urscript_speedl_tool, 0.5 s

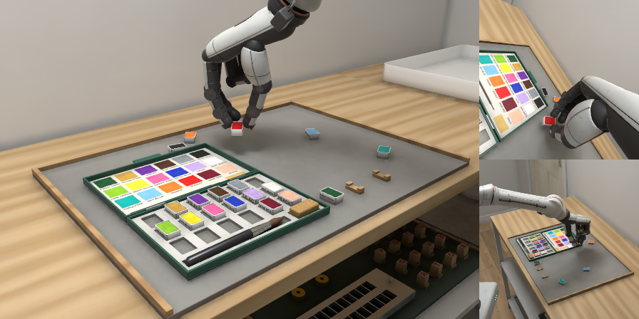R -4 264 775, 3 99 14, -89 -4 46, 13, tips 21 47 176, 34 82 178, 9 80 177, -14 59 84, -31 57 76. Base. Camera 339, 0 41 91, 100 1 0

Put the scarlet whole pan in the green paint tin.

speedl(in_tool([0.230, -0.127, -0.038, -0.20, -0.21, -0.86]), a=5)
rq_move(255)
set_thumb([0.000, 0.000, 0.000])
set_index([0.000, 0.000, 0.000])
set_middle([0.000, 0.000, 0.000])
set_ring([0.000, 0.000, 0.000])
set_little([0.000, 0.000, 0.000])
set_base([0.000, 0.000, 0.000])
